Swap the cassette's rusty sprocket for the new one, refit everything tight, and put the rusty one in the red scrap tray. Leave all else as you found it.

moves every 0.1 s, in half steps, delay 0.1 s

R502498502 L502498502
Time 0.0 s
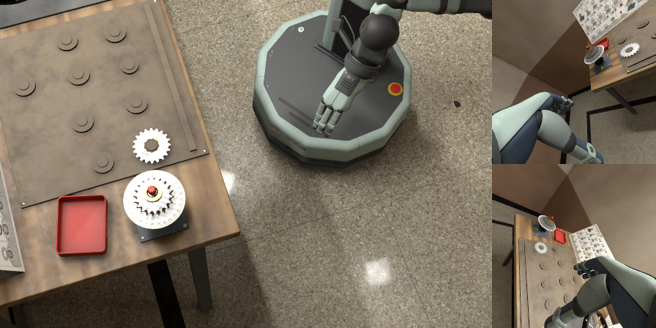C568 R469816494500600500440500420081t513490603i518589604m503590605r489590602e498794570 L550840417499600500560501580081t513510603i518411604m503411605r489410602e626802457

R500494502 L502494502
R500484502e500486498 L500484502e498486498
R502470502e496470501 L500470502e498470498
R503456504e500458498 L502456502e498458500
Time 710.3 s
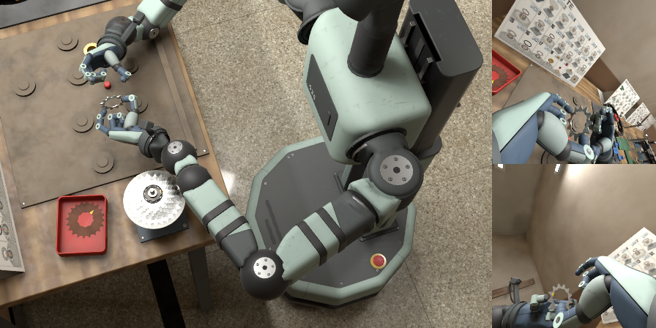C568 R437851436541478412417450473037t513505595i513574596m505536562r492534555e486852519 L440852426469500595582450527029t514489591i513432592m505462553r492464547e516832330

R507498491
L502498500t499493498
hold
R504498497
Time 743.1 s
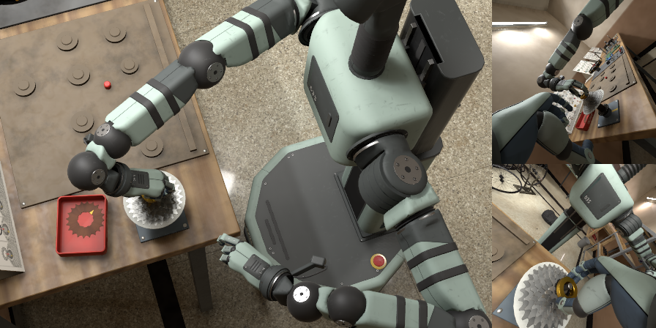C568 R459863381500600500599500511034t513515604i520561605m505562605r491537547e486818430 L501855346462588529570548447038t513495596i513425597m505464562r492466556e603834306

hold
R505498505
hold
hold
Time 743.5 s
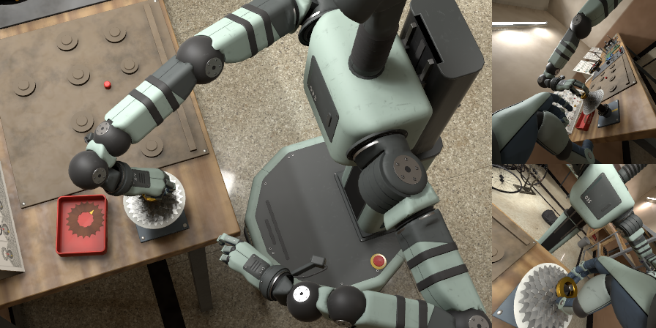C568 R459863382500600500599500511034t513515604i520561605m505562605r491537547e486816431 L501855346462588529570548447038t513495596i513425597m505464562r492466556e603834306

hold
hold
R503500506
R503502506
R503504506
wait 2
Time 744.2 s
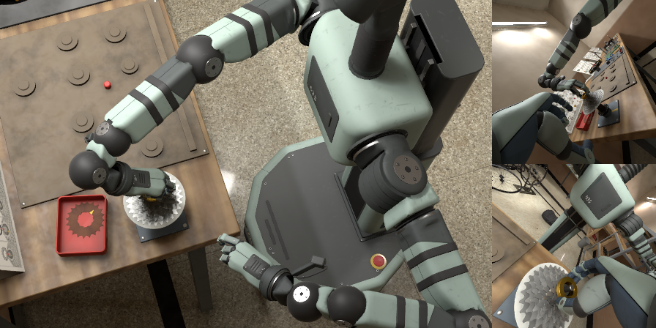C568 R459864382500600500599500511034t513515604i520561606m505562606r491537547e486817431 L501855346462588529570548447038t513495596i513425597m505464562r492466556e603834306

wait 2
R503498506
R503498508
R504498510
hold
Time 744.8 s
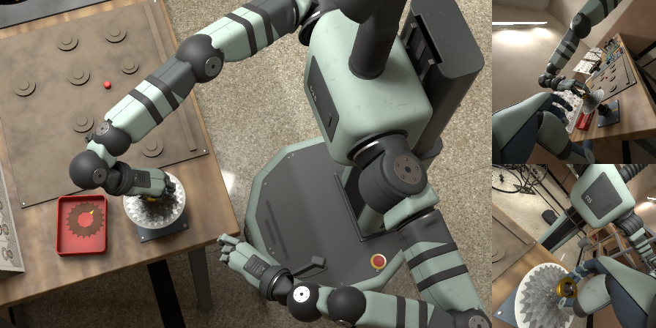C568 R459864382500600500599500511034t513515604i520561606m505562606r491537547e485815432 L501855346462588529570548447038t513495596i513425597m505464562r492466556e603834306

hold
R503500508
hold
hold
R503502508
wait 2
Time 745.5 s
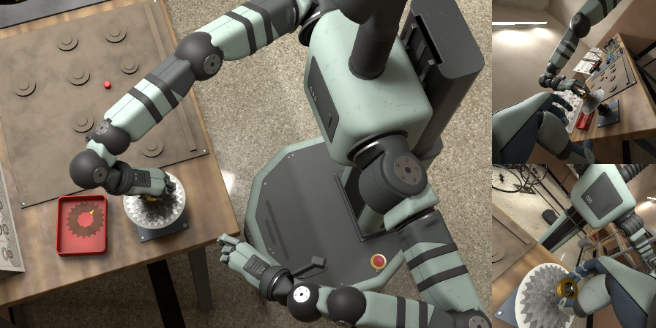C568 R459864382500600500599500511034t513515604i519561606m505562606r491537547e485815432 L501855346462588529570548447038t513495596i513425597m505464562r492466556e603834306

R503502506500544500500
R505502503500588500500
R505500505500606500500 L501498506498502500500
R503500504500606500500 L501498504
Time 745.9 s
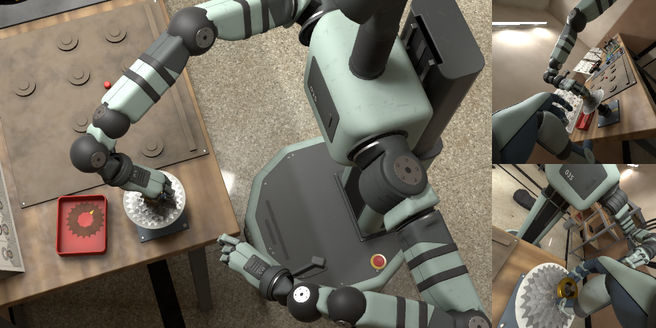C568 R459864382500600500595500469034t512515604i520561605m506562605r491537547e482807441 L501855346462588529570548447038t513495596i513425597m505464562r492466556e603834306

R502500502500606500500 L500498500500500500500
R502500502500608500500e488468591
R502500502500608500500
R501500504500606500500
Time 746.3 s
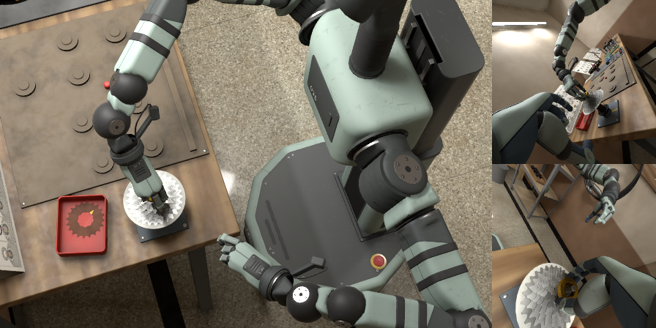C568 R460864382500600500534500406034t512516604i520561605m506563606r491537547e479794465 L501855346462588529569548446038t513495596i513425597m505464562r492466556e603834306

R501500504500606500500
R501500504500606500500
R501500504502608502500
R501500504502608502500
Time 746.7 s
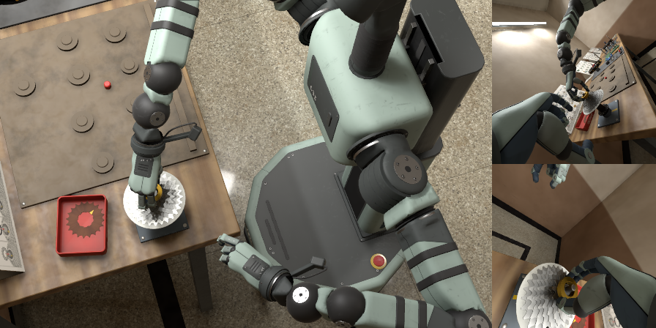C568 R460864381501600500456500410034t513516604i520562606m506563606r491537547e483788467 L501855346462588529570548446038t513495596i513425597m505464562r492466556e603834306

R501500504502608502500 L503498504
R501500506500606500500e541490404
R501500506500606500500
R501500506502600502500
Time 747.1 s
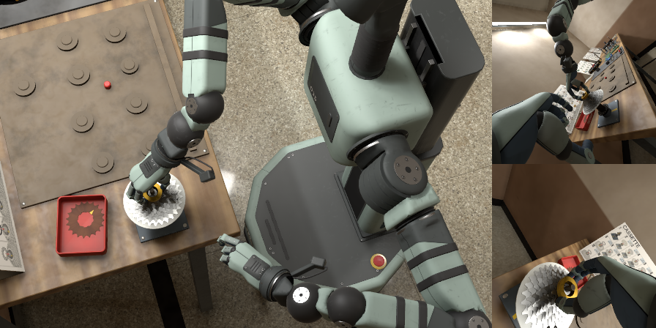C568 R459864381501600499405501469034t514516604i520562606m506563606r491537547e492784448 L501855346462588529570548446038t513495596i513425597m505464562r492466556e603834306

R503498506502564502500
hold
Ri499491498m499491497
R503498508500500500500
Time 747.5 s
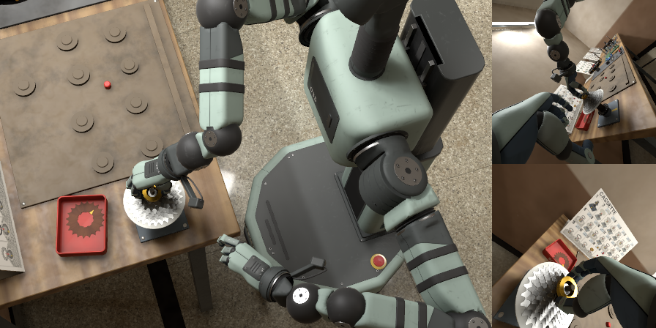C568 R459864382500600500400500497034t514516604i520562606m506563606r491537547e496786440 L501855346462588529570548446038t513495596i513425597m505464562r492466556e603834306

hold
hold
R501500504t499511498i499494499m500494499
R501500504500492500500t500504500i500498500m500498500
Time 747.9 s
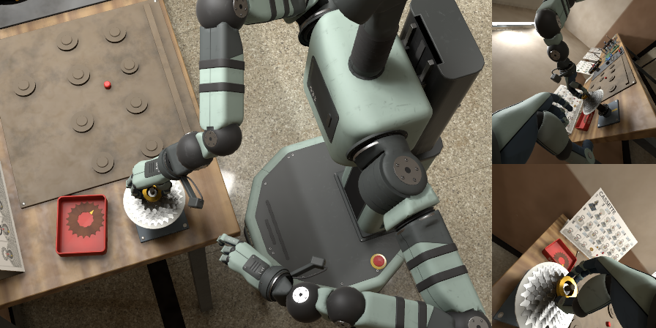C568 R459864381500600500400500497034t515516604i520562605m505562605r491537547e497786439 L501855346462588529569548446038t513495596i513425597m505464562r492466556e603834306

R501498504500454500500t500499500i500501500m500501500
R501498504500414498500
R501498504500396498500i500501500m500501500e448500604
R503498504498392500500t500499500i500501500m500501500
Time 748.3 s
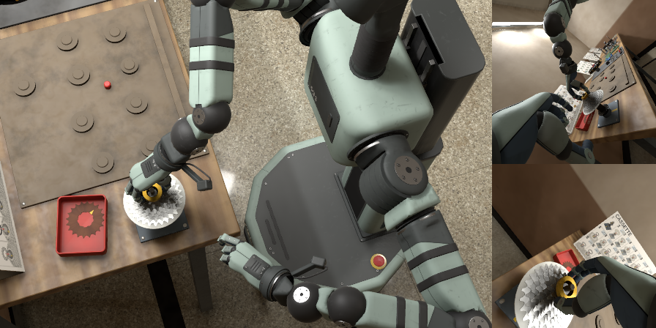C568 R459864382500600501415501447037t515514605i520564606m505564606r491537547e489784455 L501855346462588529569548446038t513495596i513425597m505464562r492466556e603834306

R504498501498392500500t500497500i500503500m500503500
R506498499498390500500i500503500m500504500
R504498501498392498500i500503500
R503498504498394498500t499499500m500501500r500499503
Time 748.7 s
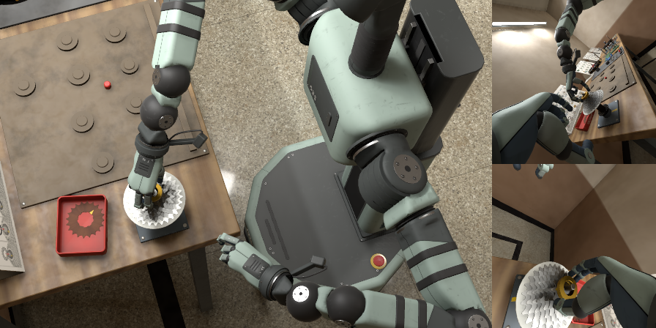C568 R459864382500600501470501405043t515512605i520567606m505567606r491537547e483788467 L501855346462588529569548446038t513495596i513425597m505464562r492466556e603834306

R501498504498394500500t498500500i499500500r500499504
R500498502498392500500r500499504
R503498504498392498500i500499500r500499504
R503500504498394498500r500499504
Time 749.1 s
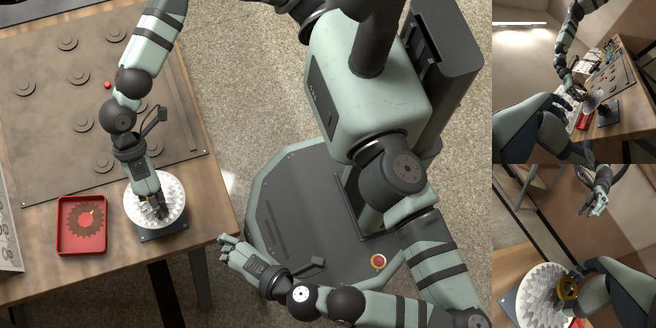C568 R459864382500600500557500418044t513511605i520567606m505567606r491535551e480796460 L501855346462588529570548446038t513495596i513425597m505464562r492466556e603834306

R503500506500396500500t499500500
R503500506500394500500r500499502
R503500506500394498500
R503502506500402500500t500502500i500498500m500498500e529586402
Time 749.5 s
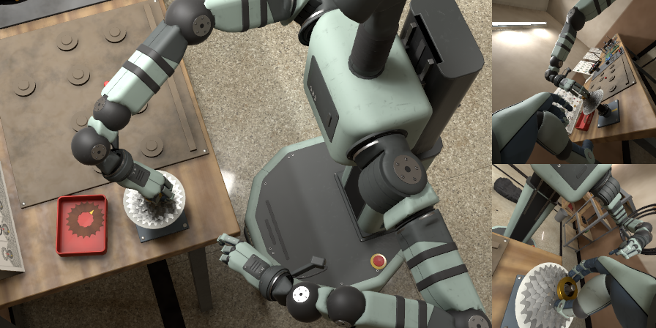C568 R459864382500600499599500484043t513511605i520567606m505567606r491534555e482808439 L501855346462588529570548446038t513495596i513425597m505464562r492466556e603834306

R505500505500440500500t500505500i500494500m500494500r500500501
R507498505502480500500
Rt499500500i500494500m500494500
Rt500499500i500493500m500499500
